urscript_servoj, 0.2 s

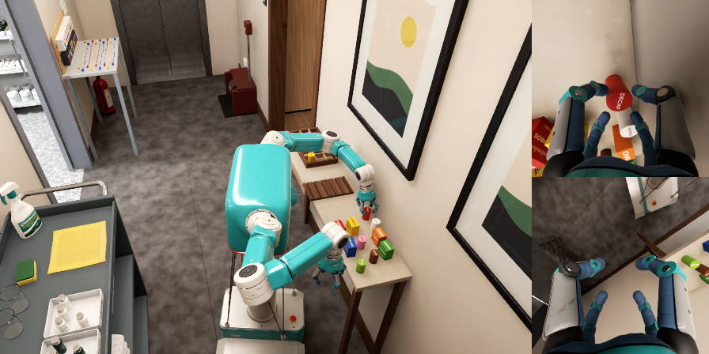R joints 82 116 -59 133 120 -94 15, 263 -410 1130, 0 -1 -100, 91 41 0, 59, tips 0 -36 123, 36 0 123, 0 36 123, -36 0 123. L joints 68 41 -62 97 -113 87 119, 505 143 927, 20 -5 -98, 61 79 9, 47, tips 0 30 123, 31 0 123, 0 -31 123, -30 0 123. Torso joints 463. Base. Camera 100 -1239 2276, -4 76 -65, 100 5 -1
servoj([1.4341, 2.0297, -1.0339, 2.3218, 2.0905, -1.6458, 0.2602]) # right
rq_move(135) # right
set_thumb([0.000, -0.036, 0.123]) # right
set_index([0.036, 0.000, 0.123]) # right
set_middle([0.000, 0.036, 0.123]) # right
set_ring([-0.036, 0.000, 0.123]) # right
servoj([1.1840, 0.7149, -1.0838, 1.6995, -1.9636, 1.5108, 2.0727]) # left
rq_move(161) # left
set_thumb([0.000, 0.030, 0.123]) # left
set_index([0.031, 0.000, 0.123]) # left
set_middle([0.000, -0.031, 0.123]) # left
set_ring([-0.030, 0.000, 0.123]) # left
set_torso([0.463])
set_base([0.000, 0.000, 0.0000])

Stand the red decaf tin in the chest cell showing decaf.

rq_move(134) # right
set_thumb([0.000, -0.036, 0.122]) # right
set_index([0.037, 0.000, 0.123]) # right
set_middle([0.000, 0.037, 0.123]) # right
set_ring([-0.037, 0.000, 0.123]) # right
servoj([1.1665, 0.7095, -1.0944, 1.6920, -1.9835, 1.4917, 2.0696]) # left
rq_move(176) # left
set_thumb([0.000, 0.025, 0.123]) # left
set_index([0.027, 0.000, 0.123]) # left
set_middle([0.000, -0.027, 0.123]) # left
set_ring([-0.026, 0.000, 0.123]) # left
set_base([0.000, 0.000, -0.0001])
